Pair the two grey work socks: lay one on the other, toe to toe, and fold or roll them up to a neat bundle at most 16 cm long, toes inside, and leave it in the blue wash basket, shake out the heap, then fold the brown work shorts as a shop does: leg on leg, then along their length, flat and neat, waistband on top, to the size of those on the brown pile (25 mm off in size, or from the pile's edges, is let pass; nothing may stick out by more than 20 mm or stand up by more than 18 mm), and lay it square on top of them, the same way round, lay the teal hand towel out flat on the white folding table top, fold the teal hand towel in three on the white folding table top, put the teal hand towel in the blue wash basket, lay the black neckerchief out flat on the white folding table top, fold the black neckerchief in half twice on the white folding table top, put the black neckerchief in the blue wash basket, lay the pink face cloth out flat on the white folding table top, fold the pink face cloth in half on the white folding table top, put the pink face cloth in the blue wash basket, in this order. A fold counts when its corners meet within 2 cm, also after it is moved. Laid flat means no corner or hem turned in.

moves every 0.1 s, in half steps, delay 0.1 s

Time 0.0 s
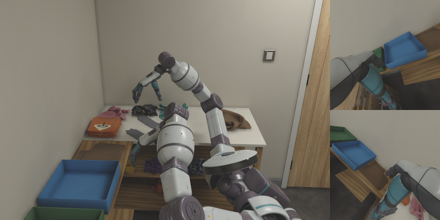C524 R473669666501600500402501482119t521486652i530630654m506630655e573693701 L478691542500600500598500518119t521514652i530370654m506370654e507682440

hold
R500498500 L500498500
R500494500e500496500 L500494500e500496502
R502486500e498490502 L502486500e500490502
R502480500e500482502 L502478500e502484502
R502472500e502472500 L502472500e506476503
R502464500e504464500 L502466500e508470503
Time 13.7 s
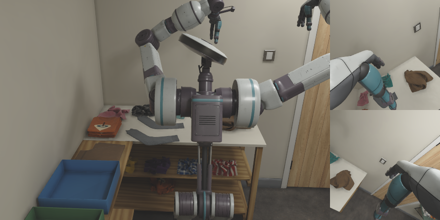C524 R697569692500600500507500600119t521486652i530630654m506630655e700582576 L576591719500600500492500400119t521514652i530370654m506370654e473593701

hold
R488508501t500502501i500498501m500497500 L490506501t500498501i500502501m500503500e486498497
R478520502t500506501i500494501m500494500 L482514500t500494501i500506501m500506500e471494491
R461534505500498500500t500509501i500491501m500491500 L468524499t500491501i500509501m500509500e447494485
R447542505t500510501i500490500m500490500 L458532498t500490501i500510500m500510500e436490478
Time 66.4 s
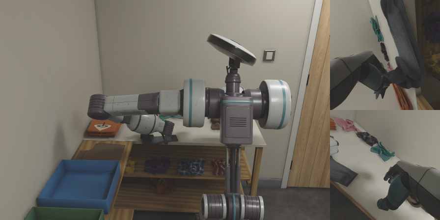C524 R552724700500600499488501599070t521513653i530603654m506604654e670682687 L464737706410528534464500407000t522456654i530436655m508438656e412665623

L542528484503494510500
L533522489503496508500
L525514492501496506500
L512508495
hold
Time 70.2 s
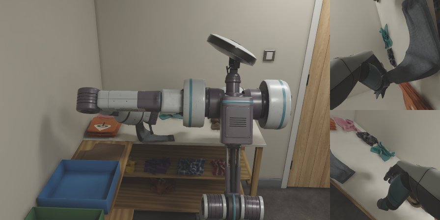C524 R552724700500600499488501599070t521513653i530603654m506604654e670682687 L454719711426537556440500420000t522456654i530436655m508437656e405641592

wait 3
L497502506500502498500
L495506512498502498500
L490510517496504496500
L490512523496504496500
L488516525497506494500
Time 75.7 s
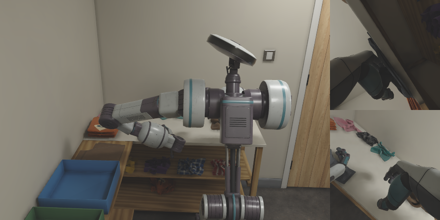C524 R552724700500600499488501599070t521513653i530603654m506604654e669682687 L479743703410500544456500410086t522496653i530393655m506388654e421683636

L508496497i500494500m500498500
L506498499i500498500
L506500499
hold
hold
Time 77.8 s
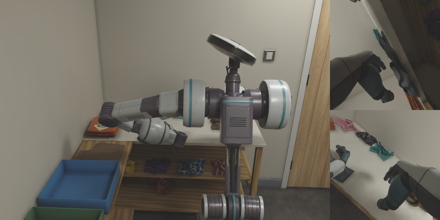C524 R557722700500600500488500599070t521513653i530603654m506604654e674680686 L481735702410510542458500409081t522493653i530392654m506392654e420678635

R532486499 L508454501488494473500t500490500i500507500m500503500
R530486499 L510466503491494471500t500499500i500500501m500501500
R526488500e527486492 L512476503491492471500i500497500
R522490498e523486494 L512482505491492471500
R520492498 L511484507490492473500
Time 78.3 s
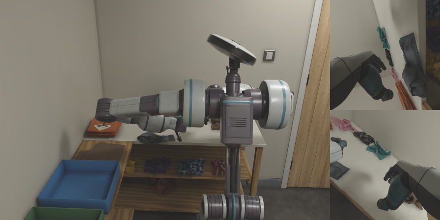C524 R564718699500600500488500599070t521513653i530603654m506604654e681677684 L484727702413536534464501407077t522491653i530393655m506393654e417671633

R520492500 L508492505495494484500
R518492500 L504498502499498494500
R512496501 L502500502500500498500
hold
R500500500
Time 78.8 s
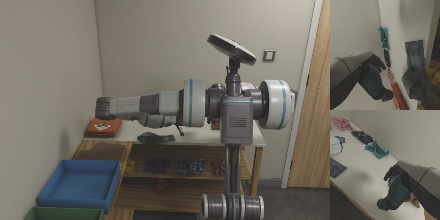C524 R568717699500600500488500599070t521513653i530603654m506604654e685676682 L486727703416544531466502406078t522491653i530393654m506393654e416670633

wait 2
R502500500 L497500506498498496500
R504498500 L495500514497498492500
R508496499 L494498524495496486500
R510496499 L491496531494494481500e494474497
R512496499 L491496537492492475500
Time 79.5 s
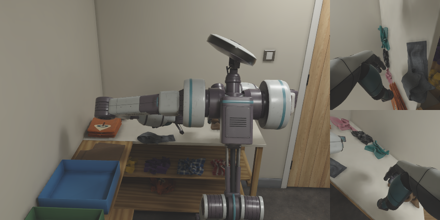C524 R569717699500600500488500599070t521513653i530603654m506604654e686676681 L485727706419551528469502405078t522491653i530393654m506393654e415667632

R514496499 L491496537490492473500
R514494499 L491496533491490471500
R512494499 L492496527491490471500
R510494499 L494496520493492469500
R510496499 L495496514493492469500
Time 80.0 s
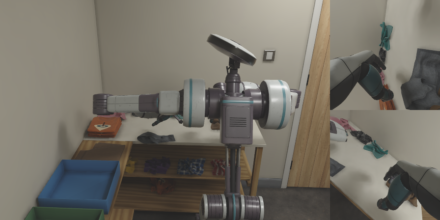C524 R572715699500600500488500599070t521513653i530603654m506604654e690675680 L483727714431571516477500403078t522491653i530393654m506393654e413661629

R510496499 L495498506495492469500
R510496499 L498500502497492470500
R508496501 L496500500497492470500
R508496501e508490497 L498502498497490470500
R508496499e508490497 L500502498497490470500
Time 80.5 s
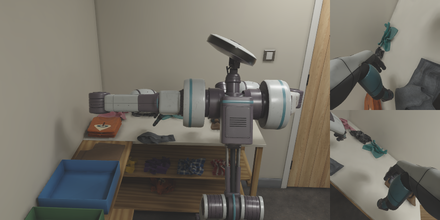C524 R574714699500600500488500599070t521513653i530603654m506604654e692674679 L483727715452587508485501401078t522491653i530393654m506393654e410655621

R508496499e508492497 L502504496497492470500
R508498499 L502504496497492470500
R508496501 L503504492497492470500
R508496501 L505506490497492468500
R506496501 L507506489497490470500
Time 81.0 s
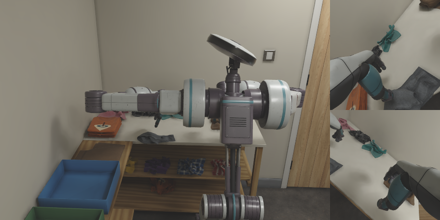C524 R576713699500600500488500599070t521513653i530603654m506604654e694673678 L485728713477597503493501400078t522491653i530393654m506393654e407650613

R504496498 L507506487498492472500
R504498498 L507506487498494476500
L505506486498494482500
R502498500 L505504490499496488500
L502502496499498492500
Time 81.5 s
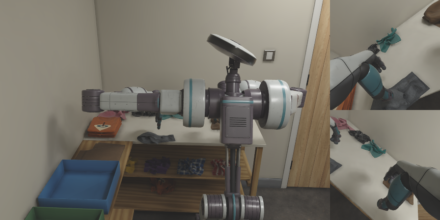C524 R577713698500600500488500599070t521513653i530603654m506604654e695673677 L488730710498600500500500400078t522491653i530393654m506393654e406647606

hold
L500500500500500500500
hold
hold
L510502495t500499500i500502500m500502500
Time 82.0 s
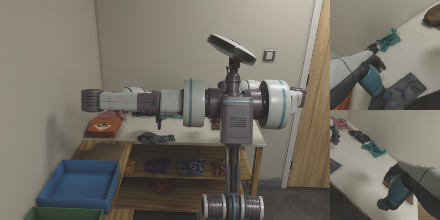C524 R578712699500600500488500599070t521513653i530603654m506604654e695672677 L488730710500600500500500400078t522491653i530393654m506393654e406646606

L519502492500498500500t500496500i500505500m500505500
L531504487500496500500
L538508483500494500500t500498500i500502500m500501500
L544514480500492500500t500489499i500508500m500504499
L546520480500492500500t500498500i500501500m500501500
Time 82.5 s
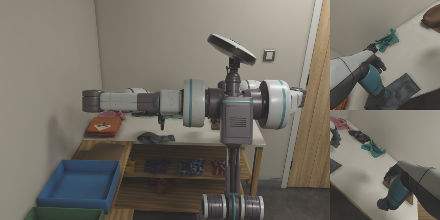C524 R578712699500600500488500599070t521513653i530603654m506604654e695672677 L495731706500600500504500400070t522488653i530397654m506397654e407650611

L542524484500492500500t500494500i500504500m500503500
L535528487500494500500t500504500i500497500m500499500
L529534491500494500500
L527538492500494500500m500498500e509524533
L520542496
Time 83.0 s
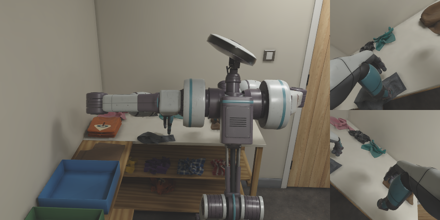C524 R578712699500600500488500599070t521513653i530603654m506604654e695672677 L504739703500600500510500400067t522485653i530399654m506398654e410657620

L514540499500498500500
L508536499500498500500
L504524498
L502512498500498500500
L502504500
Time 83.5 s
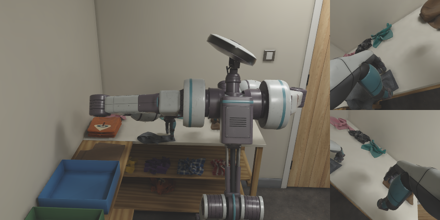C524 R578712699500600500488500599070t521513653i530603654m506604654e695672677 L507747702500600500512500401068t522486653i530398654m506398654e411661623

hold
hold
hold
L500502500
L500504500
L500506500
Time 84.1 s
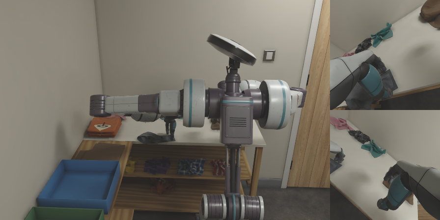C524 R578712698500600500488500599070t521513653i530603654m506604654e695672677 L507748702500600500513500401068t522486653i530398654m506398654e411662624

L498506500
L498506500
L500506500
hold
L500504500
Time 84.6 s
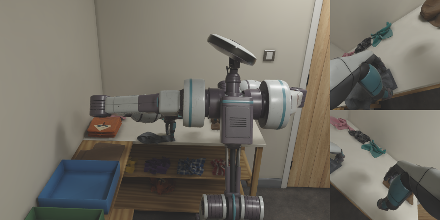C524 R578712698500600500488500599070t521513653i530603654m506604654e695672677 L507749702500600500513500401068t522486653i530398654m506398654e411662624

L500506500
L500506500
L500504500
L500504500
hold
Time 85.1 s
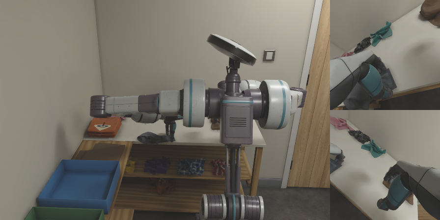C524 R578712699500600500488500599070t521513653i530603654m506604654e695672677 L507750702500600500513500401068t522486653i530398654m506398654e412663624

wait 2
L500502500
L500504500
L500504500
L500506500
hold
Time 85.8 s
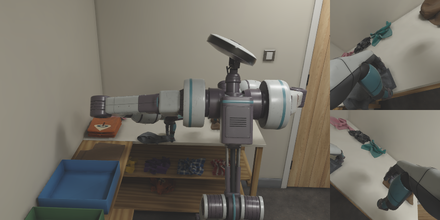C524 R578712698500600500488500599070t521513653i530603654m506604654e695672677 L507751702500600500513500401068t522486653i530398654m506398654e412663624

Lm500499501
hold
Li500499500
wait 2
Lt500496500i500504500m500503501
Lt500495500i500505500m500504500
Lt500495500i500505500m500505500
Lt499500500i500505500m500505500
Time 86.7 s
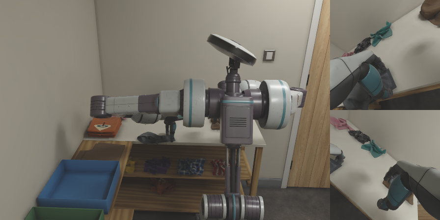C524 R578712698500600500488500599070t521513653i530603654m506604654e695672677 L507751703499600501512501401062t522483653i530402654m506401654e412663624

Li500505500m500504500
L498506498i500505500m500504500
Li500505500m500504500
Lm500504500
Li500505500m500504501
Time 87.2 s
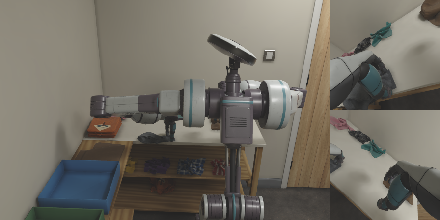C524 R578712698500600500488500599070t521513653i530603654m506604654e695672677 L507751703500600501512501401057t521483653i530405655m506407654e412663624

Li500505500m500504501
Li500505500m500504500
Li500505500m500505500
Li500505500m500505500
Li500506500m500504500
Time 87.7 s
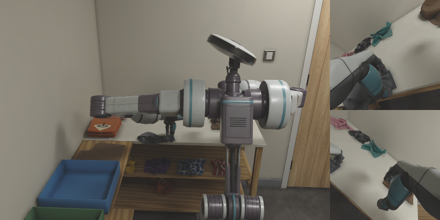C524 R578712698500600500488500599070t521513653i530603654m506604654e695672677 L507751703500600501513501401052t521483653i530409655m506414654e412663624

Li500506500m500505500
Li500507499m500505500
L500506496i500508499m500505500
Lm500505500
Li500505500m500504500
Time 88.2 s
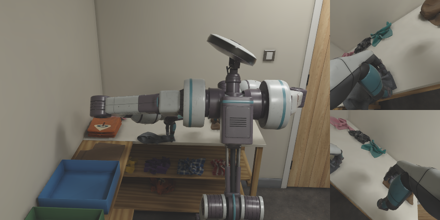C524 R578712698500600500488500599070t521513653i530603654m506604654e695672677 L507751703500600501513501401045t521483653i530416655m506421654e412663624

Li500505500m500504500
L500506498i500505500m500504500
Li500506500m500504500
Li500506500m500504500
Li500507499m500505500
